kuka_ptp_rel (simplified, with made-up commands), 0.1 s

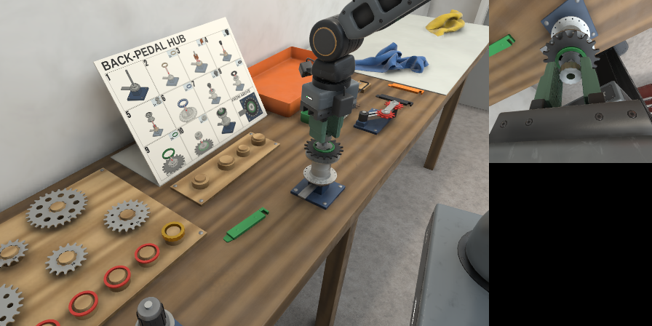R joints 19 10 120 0 49 -166, 411 -119 156, 0 0 -100, -54 -84 0, 27. Torso joints 512. Camera 256 519 548, 38 -71 -59, -89 -46 -2

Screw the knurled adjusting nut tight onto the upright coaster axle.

PTP_REL {A1 -0.05, A2 0.49, A3 0.02, A4 0.00, A5 -0.51, A6 0.05}
GRIP(22.0)
